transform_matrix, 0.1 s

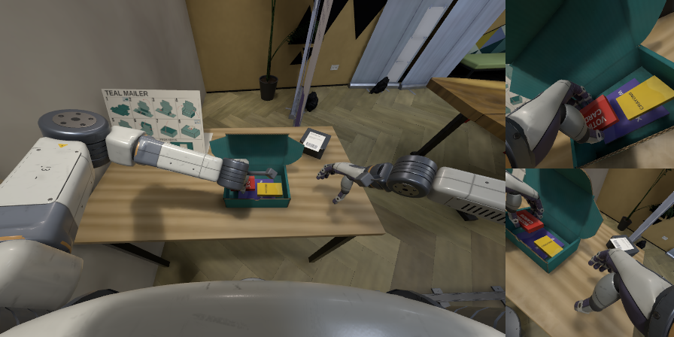R 420 -250 918, -7 25 -96, 96 27 0, 80, tips 15 -1 124, 21 95 125, 4 94 125, -12 95 122, -28 96 106. L 488 35 861, 3 0 -100, -100 0 -3, 54, tips 15 -2 124, 21 -71 125, 5 -71 125, -13 -71 122, -28 -90 109. Base. Head 0 52. Camera 125 0 1399, 62 0 -79, 0 -100 0
right matrix: -0.257 0.964 -0.066 0.420 0.930 0.266 0.254 -0.250 0.263 0.004 -0.965 0.918; gripper: 0.080; thumb: 0.015 -0.001 0.124; index: 0.021 0.095 0.125; middle: 0.004 0.094 0.125; ring: -0.012 0.095 0.122; little: -0.028 0.096 0.106
left matrix: -0.001 -1.000 0.025 0.488 -1.000 0.001 -0.001 0.035 0.001 -0.025 -1.000 0.861; gripper: 0.054; thumb: 0.015 -0.002 0.124; index: 0.021 -0.071 0.125; middle: 0.005 -0.071 0.125; ring: -0.013 -0.071 0.122; little: -0.028 -0.090 0.109
base: 0.000 0.000 0.000
head: 0.001 0.907

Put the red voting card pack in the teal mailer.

right matrix: -0.258 0.964 -0.066 0.420 0.930 0.266 0.255 -0.250 0.263 0.004 -0.965 0.918; index: 0.021 0.094 0.125; ring: -0.012 0.096 0.122; little: -0.028 0.097 0.106
left matrix: 0.000 -1.000 0.027 0.488 -1.000 0.000 -0.001 0.035 0.001 -0.027 -1.000 0.831; gripper: 0.039; thumb: 0.014 -0.015 0.124; index: 0.021 -0.066 0.124; middle: 0.005 -0.066 0.124; ring: -0.013 -0.069 0.122
